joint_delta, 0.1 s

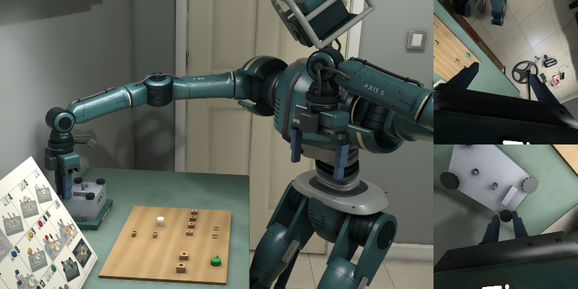R joints 88 31 -109 34 105 -78 -6, 621 -384 99, 0 -2 -100, -14 99 -2, 27. L joints 110 66 -79 130 115 -107 68, 308 249 314, 0 0 -100, 0 100 0, 110. Torso joints 362. Base. Camera 1094 943 671, -58 -76 -30, -80 59 3

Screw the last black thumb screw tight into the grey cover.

R505504485516508507200499 L499501499501498501500500 T501 B500500500
